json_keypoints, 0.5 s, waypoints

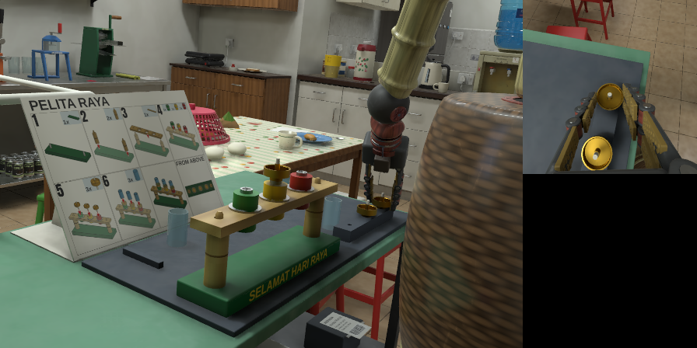R 485 -447 67, 19 -51 -84, -93 -36 0, 43. Camera -76 680 410, 62 -75 -25, -75 -65 9
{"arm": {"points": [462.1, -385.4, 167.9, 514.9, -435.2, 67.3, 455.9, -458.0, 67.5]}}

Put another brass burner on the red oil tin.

{"arm": {"points": [462.2, -383.9, 202.8, 510.7, -435.4, 102.1, 460.2, -454.9, 102.3]}}
